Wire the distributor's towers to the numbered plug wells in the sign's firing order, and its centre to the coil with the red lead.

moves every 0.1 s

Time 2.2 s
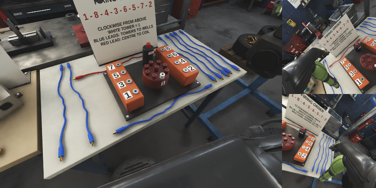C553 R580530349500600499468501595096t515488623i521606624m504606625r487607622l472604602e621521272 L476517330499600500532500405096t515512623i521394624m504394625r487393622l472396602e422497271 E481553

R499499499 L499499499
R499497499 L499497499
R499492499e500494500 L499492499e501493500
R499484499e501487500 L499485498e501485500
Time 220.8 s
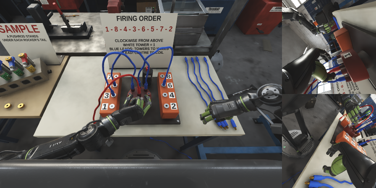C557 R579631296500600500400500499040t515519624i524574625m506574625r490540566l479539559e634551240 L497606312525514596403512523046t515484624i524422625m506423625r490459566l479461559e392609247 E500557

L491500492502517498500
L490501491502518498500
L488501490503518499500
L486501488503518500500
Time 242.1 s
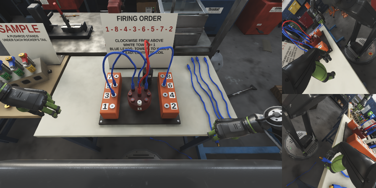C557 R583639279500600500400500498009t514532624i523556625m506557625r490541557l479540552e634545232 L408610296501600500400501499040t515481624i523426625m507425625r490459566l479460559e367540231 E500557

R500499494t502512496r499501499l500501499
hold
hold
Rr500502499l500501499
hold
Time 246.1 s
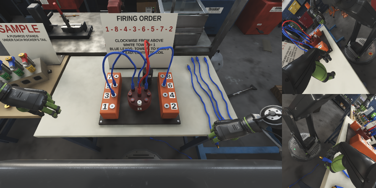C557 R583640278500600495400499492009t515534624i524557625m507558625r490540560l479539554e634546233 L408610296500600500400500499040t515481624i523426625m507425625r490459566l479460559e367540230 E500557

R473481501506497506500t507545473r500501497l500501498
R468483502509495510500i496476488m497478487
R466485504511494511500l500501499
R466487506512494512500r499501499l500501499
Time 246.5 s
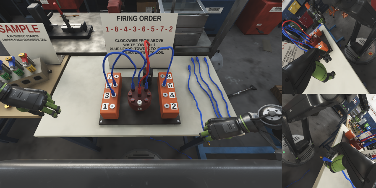C557 R569632279488599507402489485008t515535624i523558625m506558625r490541557l479540552e634546233 L408610296501600500400501499040t515481624i523426625m507425625r490459566l479460559e367540230 E500557

R466488507513494512500
R466488508513494512500
R465488509513494512500r500501499l500501499 L500499500
R465489510513495511500
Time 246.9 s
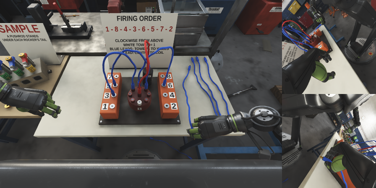C557 R553627283469592523407475472008t515535624i523558625m505558625r490542557l478541551e635549236 L408610296501600500400501499040t515481624i523426625m507425625r490459566l479460559e367540230 E500557

R466489510513496511500
R467488511513496511500
R466488513514497511500
R466488514514497511500
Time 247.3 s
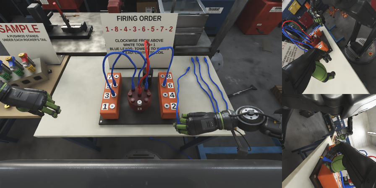C557 R537621289453579538414467462008t515535624i523558625m505558625r490543556l478542551e634555244 L408610296501600500400501499040t515481624i523426625m507425625r490459566l479460559e367540230 E500557

R466487514515498511500e496516524
R466487515515499511500e494519524
R466486516515500511500t506543474
R466486516514502510500
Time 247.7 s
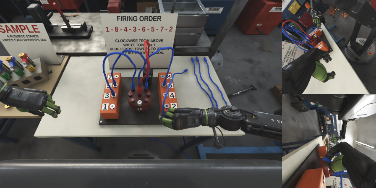C557 R522615296440561552421462453008t515535624i523558625m505558625r490543556l478542551e632565254 L408610296501600500400501499040t515481624i523426625m507425625r490459566l479460559e367540230 E500557

R466484517515503509500
R465483518515504508500
R467483518515507507500
R468482518514510505500
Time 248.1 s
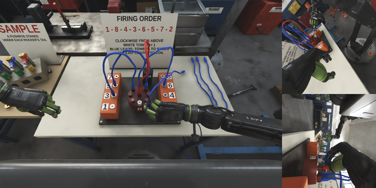C557 R506608304438540568422463450008t515535624i523558625m505558625r490543556l478542551e625581260 L408610296501600500400501499040t515481624i523426625m507425625r490459566l479460559e367540230 E500557

R470482516513512503500
R472483515512513501500
R476484513511515499500
R480485511510515498500
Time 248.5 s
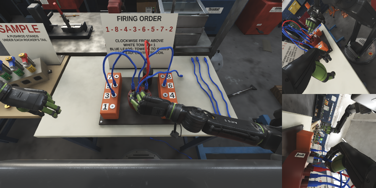C557 R495600312453526584413469461008t515535624i523558625m505558625r490543556l478542551e613597267 L408610296501600500400501499040t515481624i523426625m507425625r490459566l479460559e367540230 E500557

R483486509508516496500
R486488508506516494500
R489491507506516493500
R491493507505517493500
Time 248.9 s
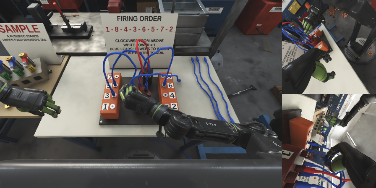C557 R489595317476519595404480480007t515535624i523558625m505557625r490543556l478542551e597608273 L408610296501600500400501499040t515481624i523426625m507425625r490459566l479460559e368540230 E500557

R493495505504517492500
R494496505503516491500t504544474i496475487m499479488e458515511
R496498505502514491500e462511509
R498500504502513492500e466510505
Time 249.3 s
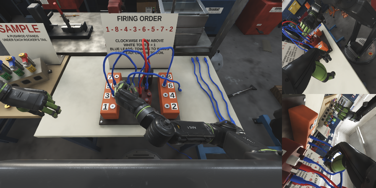C557 R487593320502515599400492503008t515535624i523558625m507558625r490543556l478542551e579615277 L408610296501600500400501499040t515481624i523426625m507425625r490459566l479460559e368540230 E500557

R499502503502511493500e473508501
R500502502501509495500
R501501501500505497500
hold
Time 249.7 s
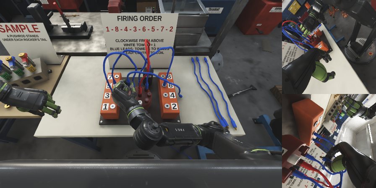C557 R487594321516513598401500516008t515535624i523557625m507558625r490543556l478542551e571618277 L408610296501600500400501499040t515481624i523426625m507425625r490459566l479460559e368540230 E500557

hold
hold
hold
hold
hold
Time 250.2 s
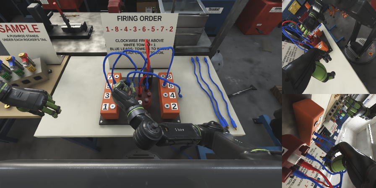C557 R487594321516513598401500516008t515535624i523557625m507558625r490543556l478542551e570618277 L408610296501600500400501499040t515481624i523426625m507425625r490459566l479460559e368540230 E500557

hold
R501508499498500501500
R501517499495500502500
R501518499495500502500
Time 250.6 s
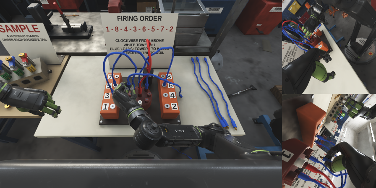C557 R487599321516518597401499516008t515535624i523557625m507558625r490543556l478542551e571618275 L408610296501600500400501499040t515481624i523426625m507425625r490459566l479460559e368540230 E500557

R501515499497500501500
R501509499
R501503499499500500500
hold
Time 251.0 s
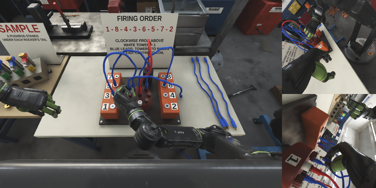C557 R487603321516520597401499516008t515535624i523557625m507558625r490543556l478542551e573619273 L408610296501600500400501499040t515481624i523426625m507425625r490459566l479460559e368540230 E500557

hold
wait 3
R502498499
hold
hold
